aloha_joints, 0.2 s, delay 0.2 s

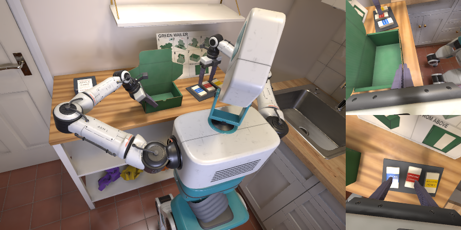R joints 100 27 -85 56 92 -103 14, 594 -240 80, -1 0 -100, 26 -97 0, 77. L joints 109 55 -107 103 -52 58 -50, 470 124 58, 4 -62 -79, -100 -7 0, 3. Torso joints 308. Base. Camera -276 339 767, 65 -29 -71, -32 -94 9
[1.898, 0.957, -1.876, 1.789, -0.905, 1.015, -0.868, 0.02, 1.741, 0.476, -1.486, 0.974, 1.611, -1.795, 0.249, 0.60, 0.308, 0.000, 0.000, 0.000]

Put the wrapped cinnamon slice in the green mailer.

[1.898, 0.958, -1.876, 1.790, -0.905, 1.015, -0.869, 0.00, 1.747, 0.468, -1.497, 0.826, 1.586, -1.794, 0.170, 0.60, 0.308, 0.000, 0.000, 0.000]
